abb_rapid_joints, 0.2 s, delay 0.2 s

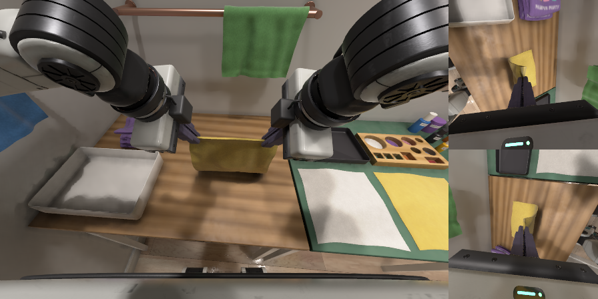R joints 107 42 -83 135 84 -89 6, 397 -105 1013, 46 11 -88, -89 7 -46, 3. L joints 98 38 -76 130 81 -91 -4, 410 75 1013, 44 -18 -88, 89 -7 46, 3. Torso joints 316. Base. Head 0 50. Camera 147 0 1280, 64 0 -77, 0 -100 0
T_ROB_R: MoveAbsJ [107.4,41.6,-83.4,134.6,84.1,-89.1,6.3], vmax, fine, tool0;
T_ROB_R: g_MoveTo 2.8;
T_ROB_L: MoveAbsJ [98.0,37.7,-75.5,130.4,80.7,-91.4,-4.0], vmax, fine, tool0;
T_ROB_L: g_MoveTo 2.8;
Set_torso [315.5];
Set_base [0.0,0.0,0.0];
Set_head [0.1,50.0];

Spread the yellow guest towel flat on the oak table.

T_ROB_R: MoveAbsJ [103.9,41.2,-84.4,136.8,86.3,-88.1,9.3], vmax, fine, tool0;
T_ROB_R: g_MoveTo 1.4;
T_ROB_L: MoveAbsJ [94.8,37.9,-76.7,132.7,83.2,-91.4,-1.5], vmax, fine, tool0;
T_ROB_L: g_MoveTo 1.6;
